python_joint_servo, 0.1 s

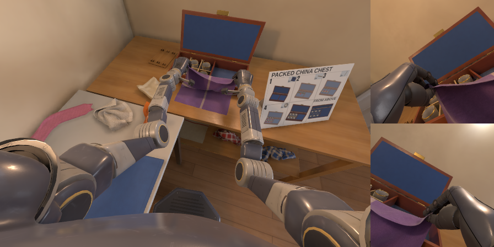R joints -7 35 9 52 16 -5 -13, 762 -167 923, 69 11 -71, 72 -10 68, 0, tips 15 43 125, 27 48 125, 8 50 126, -10 43 56, -22 42 51. L joints -13 50 30 30 79 -14 -101, 808 107 924, 66 -18 -73, -72 10 -68, 0, tips 15 -55 118, 26 -56 126, 4 -46 121, -10 -43 56, -22 -41 51. Torso joints 631. Base. Head 9 59. Camera 102 10 1477, 51 8 -86, 16 -99 0
right.servo_j([-0.119, 0.606, 0.162, 0.901, 0.282, -0.091, -0.224])
right.gripper.move(0.000)
right.move_thumb(0.015, 0.043, 0.125)
right.move_index(0.027, 0.048, 0.125)
right.move_middle(0.008, 0.050, 0.126)
right.move_ring(-0.010, 0.043, 0.056)
right.move_little(-0.022, 0.042, 0.051)
left.servo_j([-0.221, 0.879, 0.521, 0.520, 1.373, -0.246, -1.766])
left.gripper.move(0.000)
left.move_thumb(0.015, -0.055, 0.118)
left.move_index(0.026, -0.056, 0.126)
left.move_middle(0.004, -0.046, 0.121)
left.move_ring(-0.010, -0.043, 0.056)
left.move_little(-0.022, -0.041, 0.051)
torso.move(0.631)
base.move(0.000, 0.000, 0.000)
head.move(0.157, 1.024)

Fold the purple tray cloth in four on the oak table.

right.servo_j([-0.121, 0.606, 0.166, 0.907, 0.280, -0.097, -0.224])
right.move_thumb(0.018, 0.073, 0.110)
right.move_index(0.019, 0.035, 0.119)
right.move_middle(0.005, 0.035, 0.117)
right.move_little(-0.021, 0.042, 0.051)
left.servo_j([-0.221, 0.875, 0.510, 0.532, 1.344, -0.244, -1.725])
left.move_thumb(0.019, -0.069, 0.111)
left.move_index(0.021, -0.041, 0.118)
left.move_middle(0.005, -0.042, 0.118)
left.move_ring(-0.011, -0.043, 0.056)
left.move_little(-0.021, -0.041, 0.051)
